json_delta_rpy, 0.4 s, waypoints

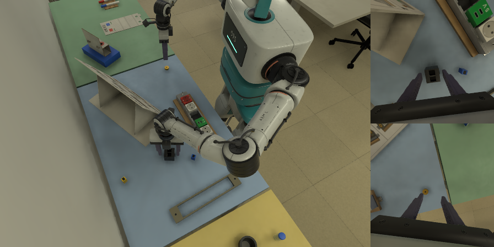R 346 -358 91, 0 0 -100, -19 -98 0, 59. L 450 208 42, 0 -1 -100, -96 26 0, 67. Base. Camera 490 630 947, -14 -51 -85, -97 25 1

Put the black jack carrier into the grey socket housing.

{"right": {"position": {"x": 0.0, "y": -0.1, "z": 0.0}}, "left": {"grip": 0.21}}
